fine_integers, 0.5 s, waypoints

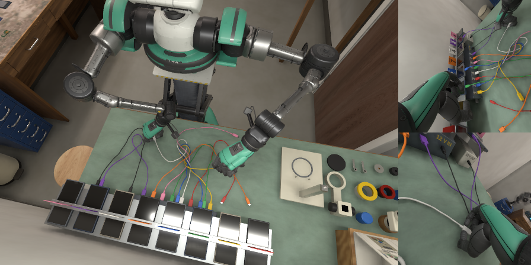R 340 -79 -4, -4 -7 -100, 60 -80 3, 4, tips 17 33 106, 18 60 108, 6 44 74, -10 40 66, -21 39 60. L 482 281 230, 33 15 -93, -42 91 0, 14, tips 17 -26 106, 17 -68 108, 6 -44 75, -10 -40 66, -21 -39 60. Base. Camera 672 218 909, -41 -9 -91, -20 98 0
33979,-7946,-417,29306,9762,-972,431,1749,3252,10625,1831,5965,10751,614,4400,7419,-971,4029,6596,-2102,3868,5984,48242,28103,23034,-6011,27069,1104,1441,1728,-2637,10649,1735,-6790,10771,628,-4364,7451,-974,-4003,6628,-2126,-3868,5960,0,0,0

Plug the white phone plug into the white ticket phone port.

33929,-7992,-569,29304,9759,-1017,0,1846,4261,10177,1994,4928,10303,614,4400,7118,-971,4029,6296,-2053,3878,5674,48272,28108,23017,-6011,27071,1107,1497,1665,-2578,10602,1750,-6796,10737,637,-4373,7377,-989,-4024,6558,-2158,-3947,5889,17,-4,0
